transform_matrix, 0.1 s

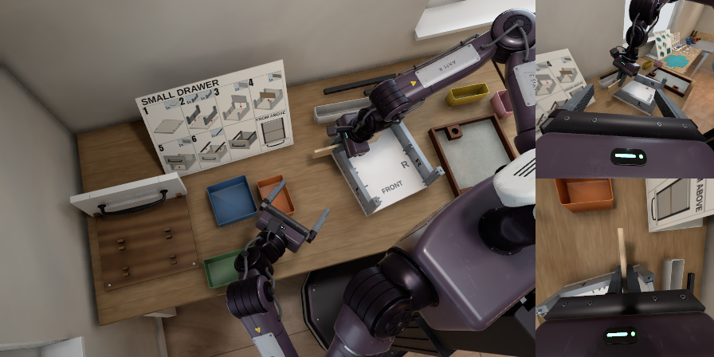R 440 -33 147, 21 21 -96, 94 -32 13, 7. L 337 178 313, 35 -90 -27, -93 -36 0, 110. Base. Camera 158 411 1261, 27 -19 -94, -57 -82 1
right matrix: 0.282 0.937 0.205 0.440 0.922 -0.324 0.213 -0.033 0.266 0.129 -0.955 0.147; gripper: 0.007
left matrix: 0.097 -0.932 0.349 0.337 -0.254 -0.362 -0.897 0.178 0.962 -0.002 -0.272 0.313; gripper: 0.110
base: 0.000 0.000 0.000

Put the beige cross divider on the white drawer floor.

right matrix: 0.282 0.937 0.205 0.439 0.923 -0.323 0.209 -0.031 0.262 0.130 -0.956 0.148; gripper: 0.000
left matrix: 0.097 -0.932 0.349 0.337 -0.251 -0.363 -0.897 0.180 0.963 -0.001 -0.270 0.313
base: -0.009 -0.023 -0.048
